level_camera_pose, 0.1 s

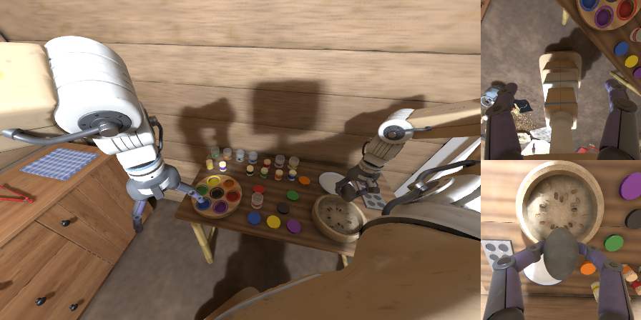R 420 518 375, 0 100 1, -98 0 21, 35, tips 0 -26 145, 0 25 145. L -167 355 204, 0 100 0, 85 0 53, 126, tips 0 75 146, 0 -74 147. Base. Head -32 42. Camera 676, 0 67 74, 100 0 0
R605630344500600501402500521035t500500500i500500500 L458589301500600500585500553126t500500500i500500500 B500500500 E500500

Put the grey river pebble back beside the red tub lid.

R595636346500600500402500521020t500532486i500454474 L459589302500600500585500553126
